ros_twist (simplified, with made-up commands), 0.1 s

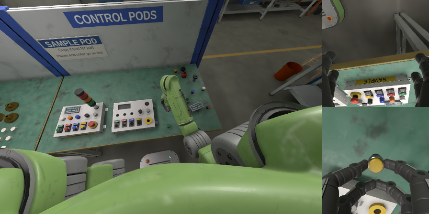R 432 -118 107, 1 -1 -100, -94 -35 0, 20, tips 18 -17 146, 18 20 145, -18 5 141, -18 -5 141. L 151 576 124, 31 -9 -95, 28 96 0, 126, tips 18 74 147, 18 -74 147, -18 -74 147, -18 74 147. Base. Head -10 62. Camera 95 -9 769, 46 -8 -88, -18 -98 0

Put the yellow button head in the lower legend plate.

right_twist: {linear: {x: -0.094, y: 0.264, z: 0.004}, angular: {x: 0.02, y: 0.02, z: 1.41}}
right_gripper: {position: 0.006}
right_thumb: {thumb_x: 0.000, thumb_y: 0.000, thumb_z: 0.000}
right_index: {index_x: 0.000, index_y: 0.010, index_z: 0.001}
right_middle: {middle_x: 0.000, middle_y: 0.000, middle_z: 0.000}
right_ring: {ring_x: 0.000, ring_y: -0.011, ring_z: 0.002}
left_twist: {linear: {x: 0.000, y: 0.000, z: 0.000}, angular: {x: 0.00, y: 0.00, z: 0.00}}
left_gripper: {position: 0.126}
left_thumb: {thumb_x: 0.000, thumb_y: 0.000, thumb_z: 0.000}
left_index: {index_x: 0.000, index_y: 0.000, index_z: 0.000}
left_middle: {middle_x: 0.000, middle_y: 0.000, middle_z: 0.000}
left_ring: {ring_x: 0.000, ring_y: 0.000, ring_z: 0.000}
cmd_vel: {linear: {x: 0.000, y: 0.000}, angular: {z: 0.00}}
head: {pan: 0.00, tilt: 0.00}
